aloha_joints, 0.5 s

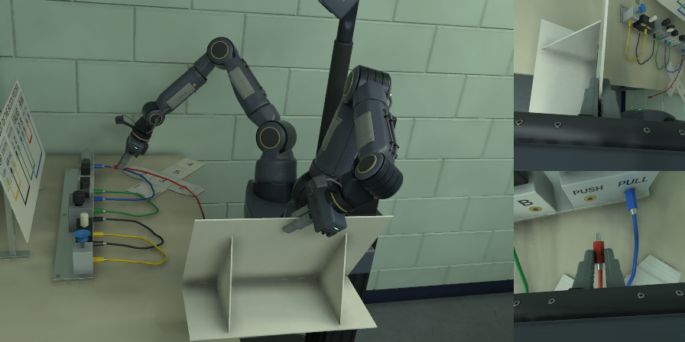R joints 38 36 16 97 131 -18 15, 546 -416 919, 47 -5 -88, -10 -100 0, 13. L joints 34 -7 -39 91 31 93 111, 241 488 1202, 56 -43 -71, -3 -87 50, 3. Torso joints 564. Base. Camera 612 1435 1788, -26 -87 -42, -96 24 10
[0.588, -0.127, -0.684, 1.585, 0.541, 1.626, 1.937, 0.03, 0.665, 0.623, 0.272, 1.692, 2.282, -0.317, 0.270, 0.12, 0.564, 0.000, 0.000, 0.000]

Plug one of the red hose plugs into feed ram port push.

[0.589, -0.127, -0.686, 1.583, 0.542, 1.631, 1.939, 0.00, 0.731, 0.732, 0.356, 1.598, 2.277, -0.319, 0.133, 0.00, 0.565, 0.000, 0.000, 0.000]
